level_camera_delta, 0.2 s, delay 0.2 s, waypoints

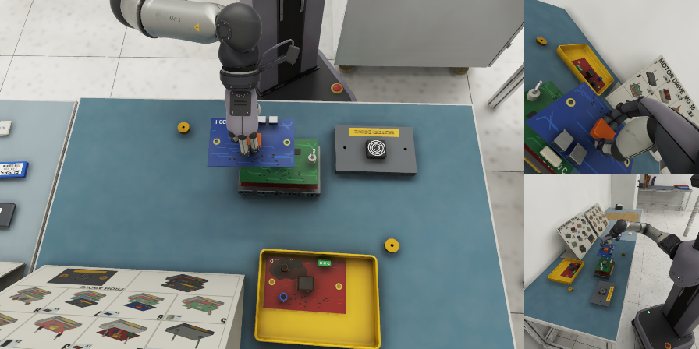R -48 612 309, -1 100 0, -5 0 -100, 21, tips 13 22 104, 21 55 105, 6 55 105, -8 35 47. Base. Camera 775, -4 93 36, 100 5 0

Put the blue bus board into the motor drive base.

R552516496500500500485t502520493i498489496m499490496r500499501 B500500500
